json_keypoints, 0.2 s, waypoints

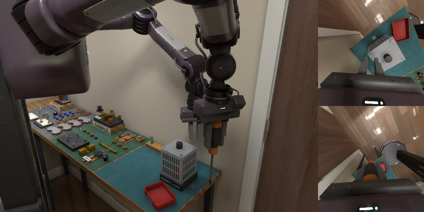R 431 -251 334, 0 0 -100, -100 -1 0, 29. L 514 12 204, 0 0 -100, -97 22 0, 18. Base. Camera 116 -721 647, 30 88 -36, 94 -33 -1
{"right": {"points": [431.2, -251.2, 453.6, 455.6, -250.3, 333.6, 406.7, -250.9, 333.6]}, "left": {"points": [513.4, 11.4, 323.6, 495.4, 15.9, 203.5, 532.1, 7.5, 203.6]}, "base": [0.0, 0.0, 0.000]}

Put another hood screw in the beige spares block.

{"right": {"points": [431.3, -250.8, 453.9, 441.4, -250.3, 333.9, 421.1, -250.5, 333.9]}, "left": {"points": [514.9, 8.8, 314.0, 499.3, 20.1, 194.1, 529.9, -1.9, 194.0]}}
